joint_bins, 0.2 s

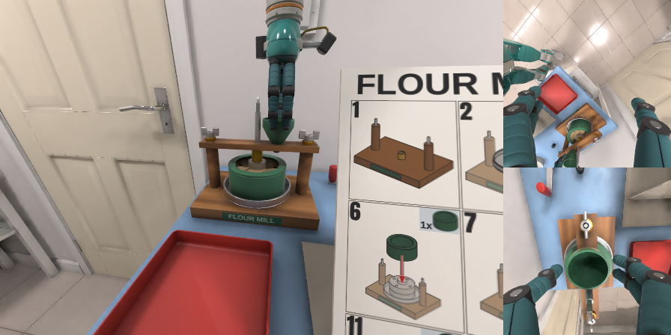R joints 122 52 -112 85 -59 72 69, 521 -164 1021, -1 -2 -100, -92 39 0, 73, tips 0 -45 146, 12 45 147, -12 46 147. L joints 124 72 -91 103 -61 92 78, 426 201 1146, 0 -1 -100, 92 38 0, 126, tips 0 75 145, 12 -74 147, -12 -74 147. Torso joints 477. Base. Head -14 24. Camera 198 -23 1065, 88 -23 -41, -25 -97 0

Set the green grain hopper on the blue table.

127 128 128 128 127 127 128 137 128 128 128 128 125 128 128 127 128 128 128 128 128 128 128 128 255 128 128 128 128 128 128 128 128 128 128 128 128 128 128 128
